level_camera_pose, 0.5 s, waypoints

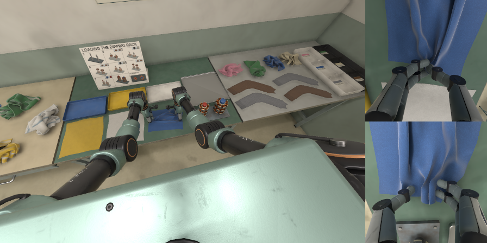R -30 752 462, -5 100 -1, -24 -1 97, 42, tips 0 -31 145, 12 30 147, -12 26 146. L -223 744 431, 7 100 2, 24 0 -97, 0, tips 0 8 144, 12 -1 146, -12 -1 145. Base. Camera 769, 0 88 48, 100 0 0
R492688365495600499476499597042t500500500i500500500m500500500 L444686358507600502524500403000t500500500i500500500m500500500 B500500500

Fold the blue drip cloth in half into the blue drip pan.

R492689369495600499476500597075t500483500i500519500m500527500 L444686358506600502524500403000t500469479i500524486m500522486 B499500500
